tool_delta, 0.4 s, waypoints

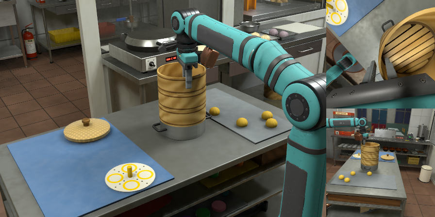R 65 502 1306, 0 100 0, -21 0 98, 26. Base. Camera 736, -2 42 91, 100 4 0

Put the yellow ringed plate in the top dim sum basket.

R500501488500500500501
